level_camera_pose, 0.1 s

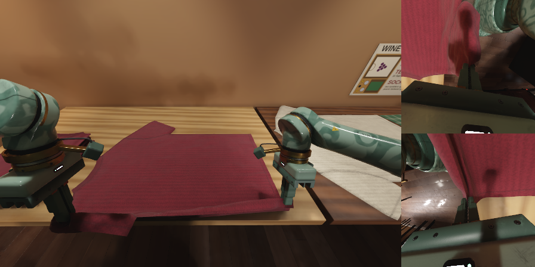R 240 395 239, 1 94 -35, 0 35 94, 4. L -274 308 156, 0 97 -23, 0 -23 -97, 3. Base. Head 0 36. Camera 461, 0 58 81, 100 0 0
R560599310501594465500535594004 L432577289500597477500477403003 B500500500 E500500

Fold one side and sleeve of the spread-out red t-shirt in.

R560599310501594465500535594000 L432577289500597476500476403000
